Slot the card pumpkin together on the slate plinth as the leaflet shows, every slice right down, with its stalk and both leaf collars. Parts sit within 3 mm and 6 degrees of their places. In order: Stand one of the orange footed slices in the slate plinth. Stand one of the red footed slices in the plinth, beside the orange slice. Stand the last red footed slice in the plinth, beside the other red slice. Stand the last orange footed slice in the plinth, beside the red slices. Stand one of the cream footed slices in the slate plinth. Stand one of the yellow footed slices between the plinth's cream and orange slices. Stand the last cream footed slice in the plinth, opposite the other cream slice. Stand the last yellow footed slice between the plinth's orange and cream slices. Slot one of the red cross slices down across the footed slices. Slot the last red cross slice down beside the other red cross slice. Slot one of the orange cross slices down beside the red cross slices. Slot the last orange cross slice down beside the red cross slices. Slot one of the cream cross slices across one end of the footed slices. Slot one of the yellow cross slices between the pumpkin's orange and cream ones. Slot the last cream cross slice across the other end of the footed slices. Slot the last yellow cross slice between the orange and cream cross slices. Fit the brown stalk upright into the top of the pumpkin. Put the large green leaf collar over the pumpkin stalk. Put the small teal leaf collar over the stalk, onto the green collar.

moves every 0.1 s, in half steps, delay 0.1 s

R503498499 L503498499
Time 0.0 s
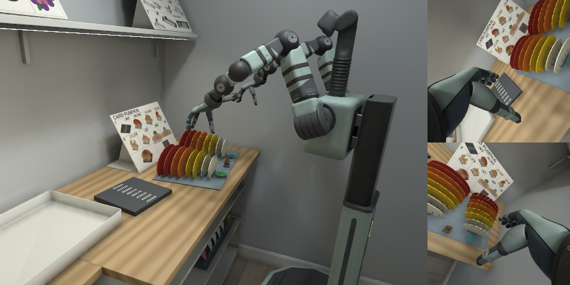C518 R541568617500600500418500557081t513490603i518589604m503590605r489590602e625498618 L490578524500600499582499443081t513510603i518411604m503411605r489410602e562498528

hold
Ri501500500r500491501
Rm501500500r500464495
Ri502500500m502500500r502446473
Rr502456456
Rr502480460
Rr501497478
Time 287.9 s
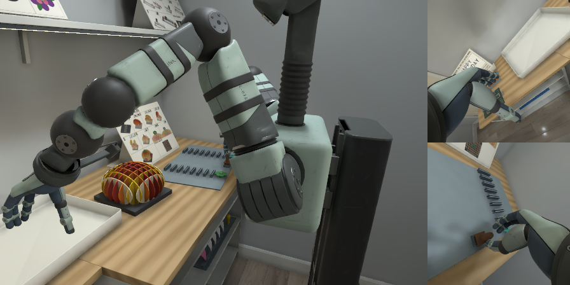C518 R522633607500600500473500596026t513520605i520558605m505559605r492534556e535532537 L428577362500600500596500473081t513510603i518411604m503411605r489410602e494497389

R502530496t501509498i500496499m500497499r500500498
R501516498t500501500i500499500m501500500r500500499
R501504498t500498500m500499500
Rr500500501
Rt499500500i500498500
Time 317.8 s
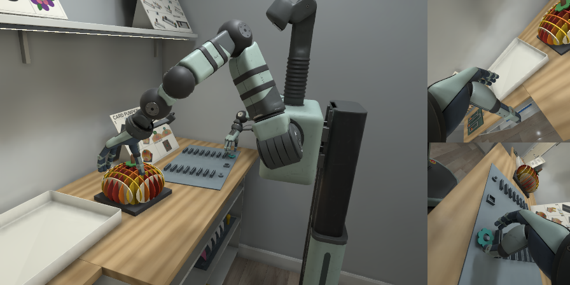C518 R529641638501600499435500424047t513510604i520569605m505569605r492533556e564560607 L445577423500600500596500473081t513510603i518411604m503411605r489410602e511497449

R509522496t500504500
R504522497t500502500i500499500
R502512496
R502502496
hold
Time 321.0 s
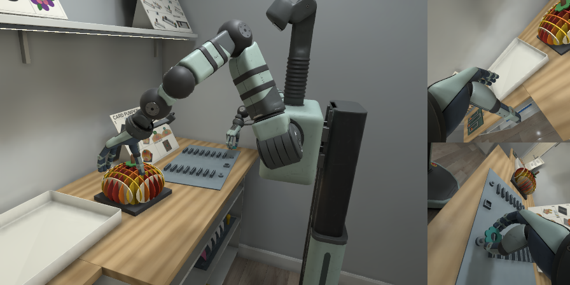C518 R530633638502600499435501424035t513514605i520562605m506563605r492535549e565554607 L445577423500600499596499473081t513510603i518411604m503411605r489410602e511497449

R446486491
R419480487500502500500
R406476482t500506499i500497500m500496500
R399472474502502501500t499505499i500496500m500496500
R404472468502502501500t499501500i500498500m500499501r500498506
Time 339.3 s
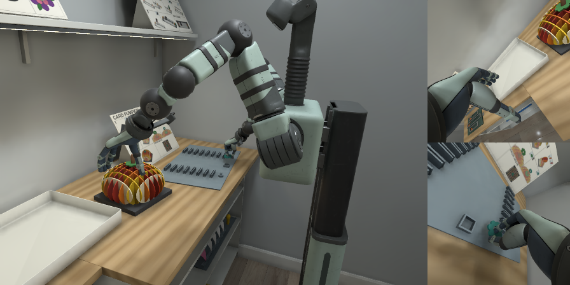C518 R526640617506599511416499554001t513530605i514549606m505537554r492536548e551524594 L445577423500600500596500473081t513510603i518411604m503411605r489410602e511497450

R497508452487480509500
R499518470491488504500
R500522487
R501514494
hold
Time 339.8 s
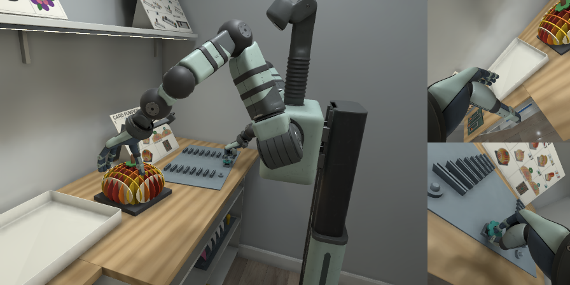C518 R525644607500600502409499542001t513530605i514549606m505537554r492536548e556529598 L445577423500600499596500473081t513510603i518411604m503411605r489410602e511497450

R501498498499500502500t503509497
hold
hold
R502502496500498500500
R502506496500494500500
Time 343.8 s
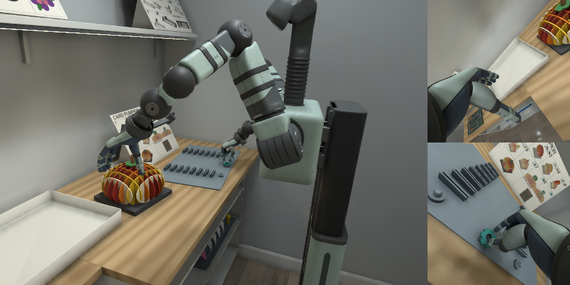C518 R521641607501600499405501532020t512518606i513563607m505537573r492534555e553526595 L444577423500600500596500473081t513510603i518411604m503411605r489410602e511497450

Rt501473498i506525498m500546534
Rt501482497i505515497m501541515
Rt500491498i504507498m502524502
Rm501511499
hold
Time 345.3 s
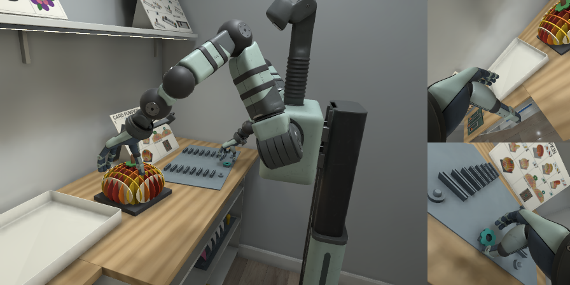C518 R521641607501600499405501532050t513508605i520570606m505570605r492534555e553526595 L445577423500600500596500473081t513510603i518411604m503411605r489410602e511497450

Rt500500499i500499500
Rt500503500i500498500m500498500
Rt501515499i500492500m500492499r500500498
Rt500500499i500501500m501500500r500500501
Rt500498500i500502500m500503500r500500501
Ri500504500r500500501
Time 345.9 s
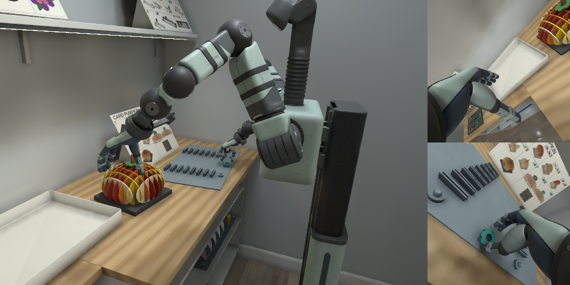C518 R521641607501600499405501532041t513513604i520567606m505566605r492534555e553526595 L445577423500600500596500473081t513510603i518411604m503411605r489410602e511497450

Rm500502500
hold
hold
R501508498
R503520499499498502500t500501500i500498500m500498500
R503524499t500503500m500499500e513528518
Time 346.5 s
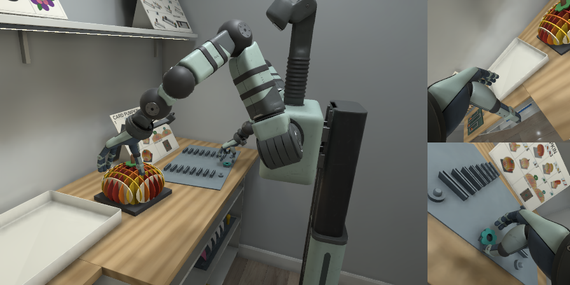C518 R521643607501600499405501532047t513509605i520569605m505569605r492534556e554528597 L444577423500600500596500473081t513510603i518411604m503411605r489410602e511497450

R503522499t500507499i500496499m500497499r500500498
R501512498t500500499i500500499m500499500r500500499
Rt500499500i500501500r500500501
Rr500500501
Rt500502500i500499500m500499500
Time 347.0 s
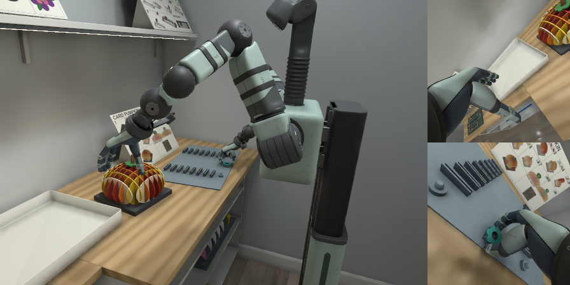C518 R521646607500600499405501532044t513511604i520568605m505567605r492534556e555531599 L445577423500600500596500473081t513510603i518411604m503411605r489410602e511497450

Rt500505500i500495500m500495500
Rt500505500
Rt500505500i500495500m500495500
Rt500499500i500496500m500501500
Rt500500499i500501500m500499500
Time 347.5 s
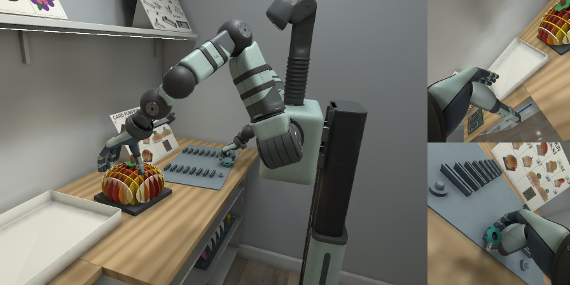C518 R521646607500600498405501532037t513514605i520563605m505564605r492534556e555531599 L445577423500600500596500473081t513510603i518411604m503411605r489410602e511497450

Rt500505499i500499500m500497499r500500499
Rt501511499i500497500m500495499r500500497
hold
Ri499496499m500495499
Rt500508499r500500498
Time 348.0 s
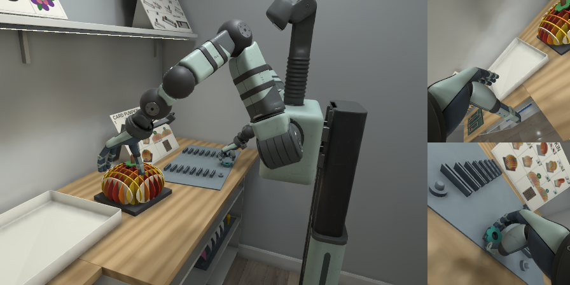C518 R521646607500600498405501532035t513515605i520563605m505564605r492534553e555531599 L445577423500600499596500473081t513510603i518411604m503411605r489410602e511497450

Rm500494499r500500498
Rr500500498
hold
R501496498i500496500m500495499r500500498
R501492498
R502484496
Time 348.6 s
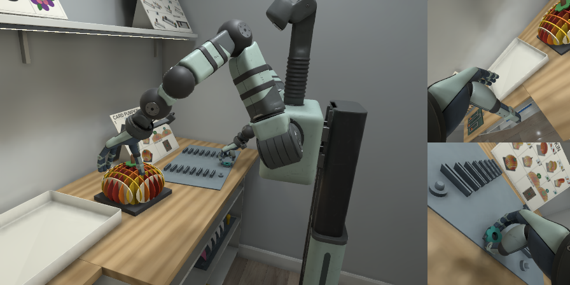C518 R521646607500600498405501532035t513515605i520562605m505564605r492534550e555530598 L445577423500600499596500473081t513510603i518411604m503411605r489410602e511497450

R504478497r500501498
R503474499
R501472498
R501476498
R501482498r500501499
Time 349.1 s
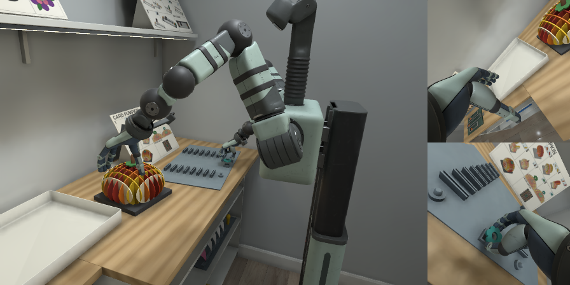C518 R521641607500600499405501532035t513515605i520562605m505564605r492535548e555526596 L445577423500600499596500473081t513510603i518411604m503411605r489410602e511497450

hold
hold
hold
R484488483500494500500
R464476464500490500500
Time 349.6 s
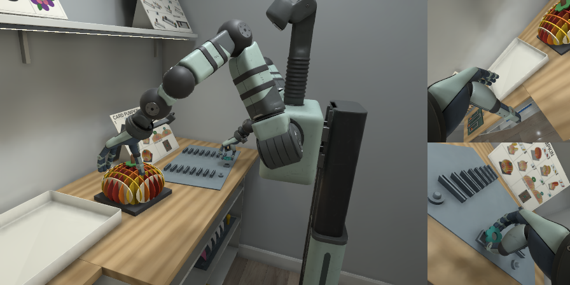C518 R521639607500600498405501532035t513515605i520562605m505564605r492536547e555524595 L445577423500600500596500473081t513510603i518411604m503411605r489410602e511497450

R446464446502486501500
R434458436502482501500
R426454432500480500500
R426454430500480500500
R426454430500480500500
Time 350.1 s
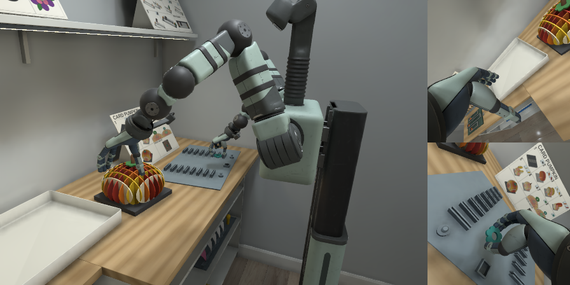C518 R505629592500600499401500517035t513515605i520562605m505564605r492536547e543513582 L444577423500600499596499473081t513510603i518411604m503411605r489410602e511497450

R426454430498478499500
R426454430500478500500
R426454430499480502500
R425454431499480502500
R425454431499480502500
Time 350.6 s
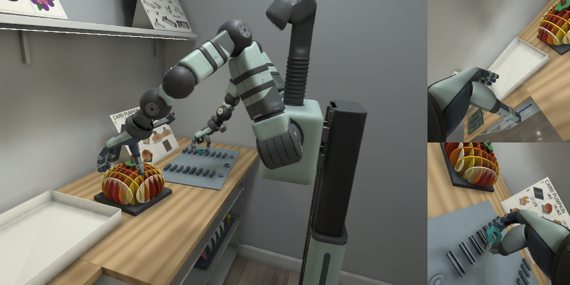C518 R484617574500600499400500498035t513515605i520562605m505564605r492536547e535505565 L444577423500600500596499473081t513510603i518411604m503411605r489410602e511497450

R426454432500480500500
R426454432500480500500
R426454430500478500500
R426458430499478502500
R423466430499480502500
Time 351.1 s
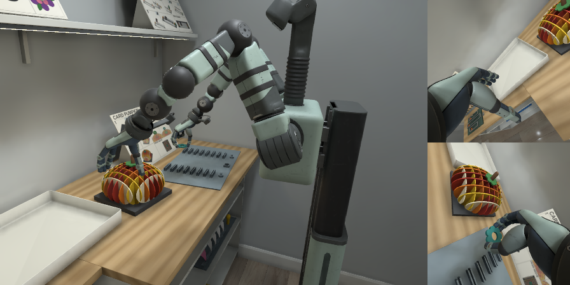C518 R466606557501600499402501481035t513515605i520562605m505564605r492536547e531503553 L444577423500600500596500473081t513510603i518411604m503411605r489410602e511497450

R421472430500478500500
R420480427500478500500
R420486427499478502500
R420490427499478502500
R420490427499478502500
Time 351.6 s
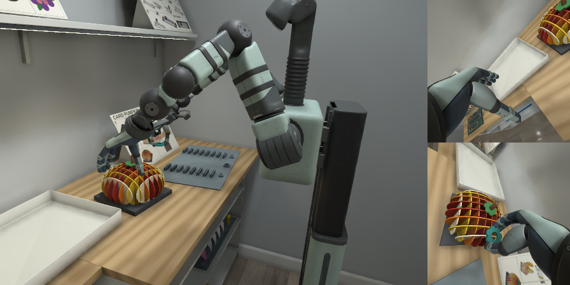C518 R444600538501600499408500462035t513515605i520562605m505564605r492536547e521508545 L444577423500600500596500473081t513510603i518411604m503411605r489410602e511497450

R424494429499478502500
R431500437499482502500
R454516457500488500500
R478528480
R496520496501498503500
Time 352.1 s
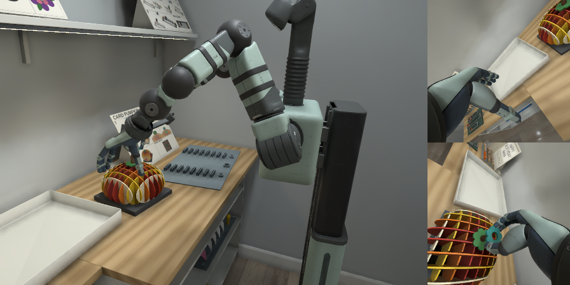C518 R425601521502600499416501446035t513515605i520562605m505564605r492536547e508523540 L444578422500600500596499473081t513510603i518411604m503411605r489410602e511497450

hold
hold
hold
hold
hold
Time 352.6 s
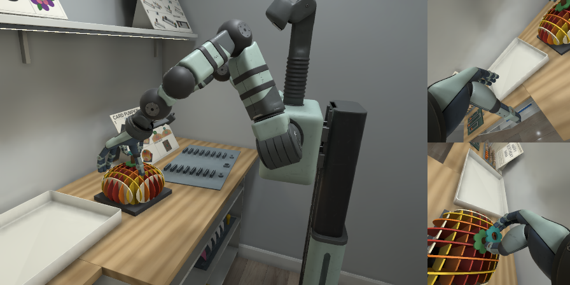C518 R425603520501600499416500446035t513515605i520562605m505564605r492536547e508524539 L444577422500600500596500473081t513510603i518411604m503411605r489410602e511497450

R503500504
hold
hold
hold
R503504504
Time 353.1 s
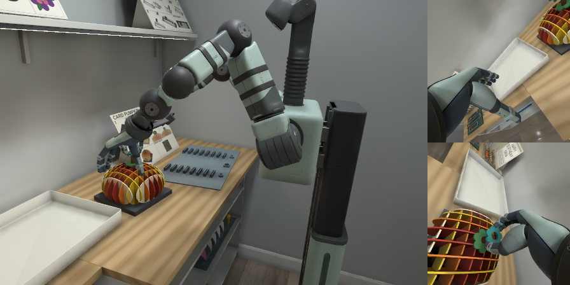C518 R425603521500600499416500446035t513515605i520562605m505564605r492536547e508524540 L444578422500600500596500473081t513510603i518411604m503411605r489410602e511497450

R499512506
R500520504
R502524501
R504526500
R504526500
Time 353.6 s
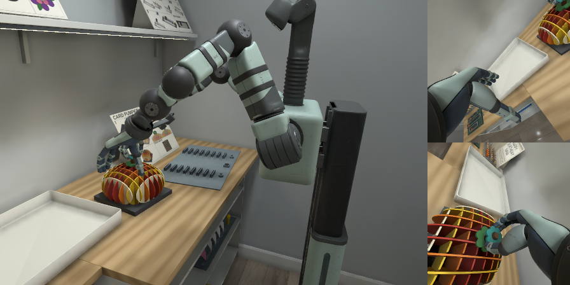C518 R424609521501600499416500446035t513515605i520562605m505564605r492536547e506527540 L444578423500600500596499473081t513510603i518411604m503411605r489410602e511497450

R504522502
R502516501
R502508501
hold
hold
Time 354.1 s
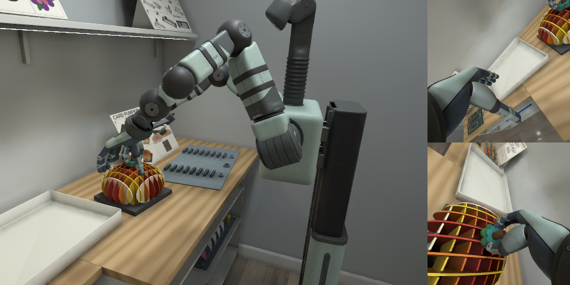C518 R424612521500600499416500446035t513515605i520562605m505564605r492536547e505529540 L444577422500600500596500473081t513510603i518411604m503411605r489410602e511497450

Rt500506499i500497499m500496499
Rt500502500i500499500m500499500
R504496502t500499500i500501500m500501500
hold
R503498499t500499500i500501500m500501500
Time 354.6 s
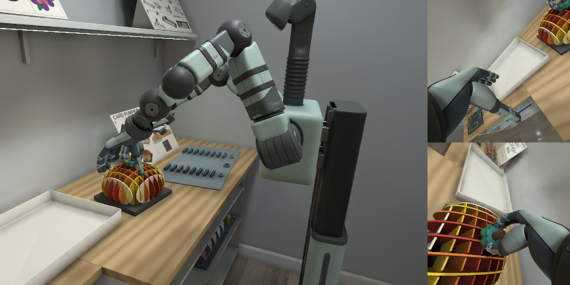C518 R424612522500600499416500446038t513513605i520563605m506565606r492536547e505529540 L444578422500600500596499473081t513510603i518411604m503411605r489410602e511497450

Ri500501500m500501500
Rt500497500i500503500m500503500
Rt500497500i500504500m500504500
R504498502i500504500m500502500r500499502
Rr500499504
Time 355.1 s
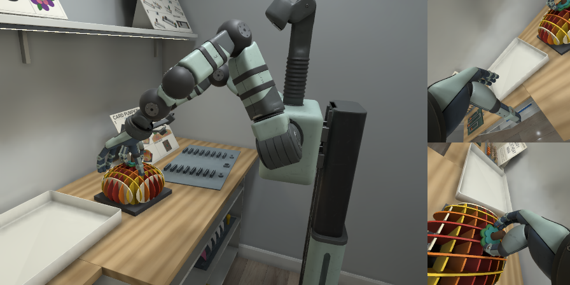C518 R424612521501600499416500446044t512511605i520567605m506568606r492535547e505529540 L444578422500600500596500473081t513510603i518411604m503411605r489410602e511497450

R504486502r500499504
R502466501r500499505
R504442502r500499505
R508426506
R519420521
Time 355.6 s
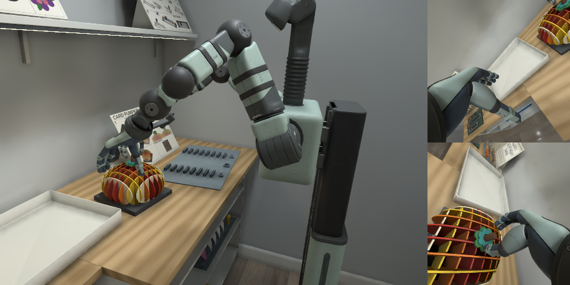C518 R424604522500600499416500446045t512510605i520568605m506568606r492534554e507525540 L444578422500600500596499473081t513510603i518411604m503411605r489410602e511497450

R533426541r500500501
R547438563
R556450577
R559458583
R560464581
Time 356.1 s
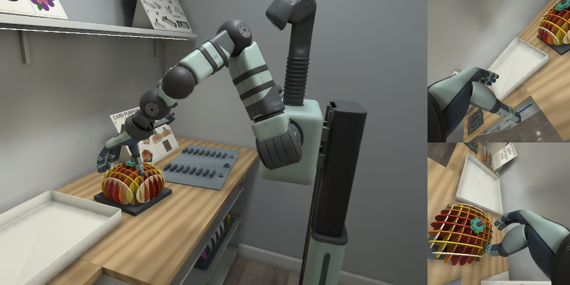C518 R436586538500600499416500446045t513510605i520568605m506568606r492534555e520510548 L444577423500600500596499473081t513510603i518411604m503411605r489410602e511497450

R553470569
R541476552
R525484530
R512494512
hold
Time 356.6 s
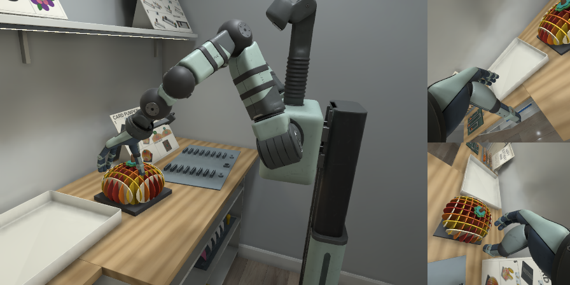C518 R445581550500600499416500446045t513510605i520568605m506568606r492534555e527505554 L445577423500600500596500473081t513510603i518411604m503411605r489410602e511497450

hold
hold
hold
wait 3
R501498498
hold
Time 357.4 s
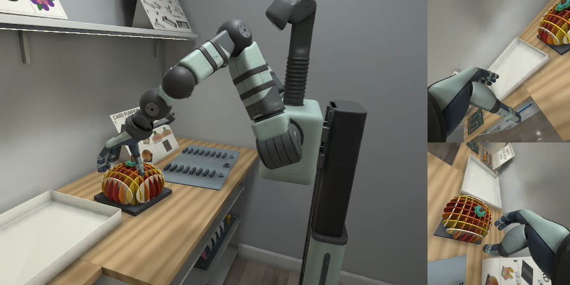C518 R445581550501600499416500446045t513510605i520568605m506568606r492534555e527505554 L444577423500600500596500473081t513510603i518411604m503411605r489410602e511497450

R503498499
hold
hold
hold
hold
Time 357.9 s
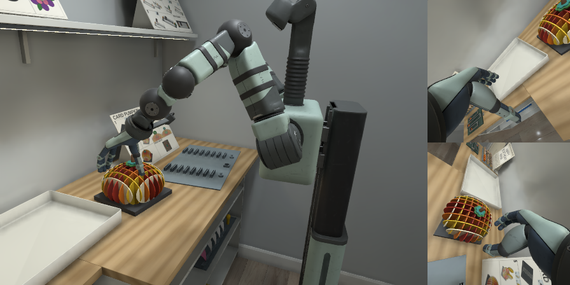C518 R445581550501600499416500446045t513510605i520568605m506568606r492534555e527505554 L444577423500600500596500473081t513510603i518411604m503411605r489410602e511497450

hold
hold
hold
hold
hold
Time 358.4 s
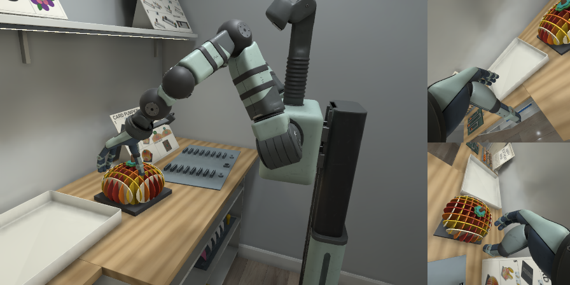C518 R445581550501600499416500446045t513510605i520568605m506568606r492534555e527505554 L444577423500600500596500473081t513510603i518411604m503411605r489410602e511497450

done
